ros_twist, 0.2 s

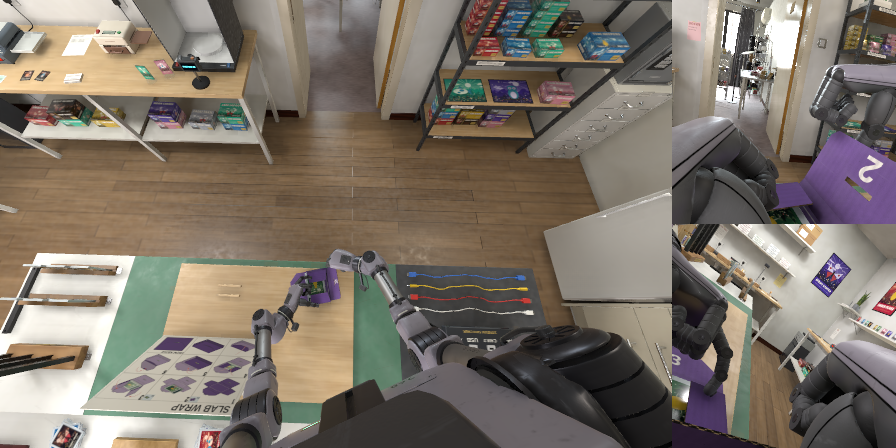R 359 -50 78, 25 34 -91, 53 73 42, 8, tips 16 18 108, 22 42 64, 5 40 64, -11 38 59, -27 36 54. L 289 42 50, -5 -78 -63, -94 25 -23, 43, tips 15 17 121, 22 -42 64, 5 -40 64, -15 -94 122, -27 -36 54. Base. Camera 210 -19 1026, 31 -12 -94, -36 -93 0

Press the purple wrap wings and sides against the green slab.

right_twist: {linear: {x: 0.000, y: 0.000, z: 0.000}, angular: {x: 0.00, y: 0.00, z: 0.00}}
right_gripper: {position: 0.008}
right_thumb: {thumb_x: 0.000, thumb_y: 0.000, thumb_z: 0.000}
right_index: {index_x: 0.000, index_y: 0.000, index_z: 0.000}
right_middle: {middle_x: 0.000, middle_y: 0.000, middle_z: 0.000}
right_ring: {ring_x: 0.000, ring_y: 0.000, ring_z: 0.000}
right_little: {little_x: 0.000, little_y: 0.000, little_z: 0.000}
left_twist: {linear: {x: 0.017, y: -0.004, z: 0.002}, angular: {x: 0.00, y: 0.00, z: 0.00}}
left_gripper: {position: 0.039}
left_thumb: {thumb_x: 0.004, thumb_y: -0.014, thumb_z: 0.003}
left_index: {index_x: 0.000, index_y: 0.000, index_z: 0.000}
left_middle: {middle_x: 0.000, middle_y: 0.000, middle_z: 0.000}
left_ring: {ring_x: 0.000, ring_y: 0.015, ring_z: 0.000}
left_little: {little_x: 0.000, little_y: 0.000, little_z: 0.000}
cmd_vel: {linear: {x: 0.000, y: 0.000}, angular: {z: 0.00}}
